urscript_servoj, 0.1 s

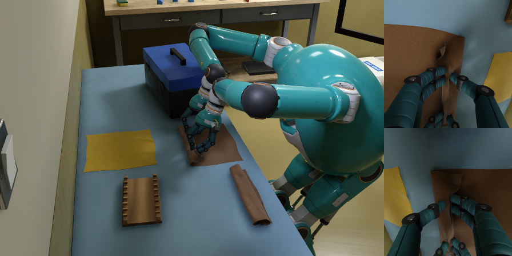R joints 123 57 -85 124 73 -82 -82, 488 -70 26, 38 0 -92, -92 1 -38, 7, tips 0 -13 145, 12 12 147, -12 11 146. L joints 133 52 -96 121 -104 74 100, 492 47 25, 38 0 -92, 92 0 38, 7, tips 0 13 145, 12 -12 146, -12 -11 146. Torso joints 337. Base. Camera 745 1181 788, -18 -84 -51, -98 21 0
servoj([2.1437, 0.9898, -1.4853, 2.1654, 1.2694, -1.4248, -1.4327]) # right
rq_move(240) # right
set_thumb([0.000, -0.013, 0.145]) # right
set_index([0.012, 0.012, 0.147]) # right
set_middle([-0.012, 0.011, 0.146]) # right
servoj([2.3197, 0.9154, -1.6790, 2.1109, -1.8116, 1.2840, 1.7532]) # left
rq_move(241) # left
set_thumb([0.000, 0.013, 0.145]) # left
set_index([0.012, -0.012, 0.146]) # left
set_middle([-0.012, -0.011, 0.146]) # left
set_torso([0.337])
set_base([0.000, 0.000, 0.0000])

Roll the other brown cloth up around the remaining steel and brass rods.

servoj([2.1425, 0.9891, -1.4863, 2.1637, 1.2697, -1.4234, -1.4342]) # right
rq_move(242) # right
set_thumb([0.000, -0.011, 0.144]) # right
set_index([0.012, 0.011, 0.146]) # right
set_middle([-0.012, 0.012, 0.146]) # right
servoj([2.3180, 0.9144, -1.6802, 2.1086, -1.8112, 1.2827, 1.7516]) # left
rq_move(242) # left
set_middle([-0.012, -0.011, 0.147]) # left
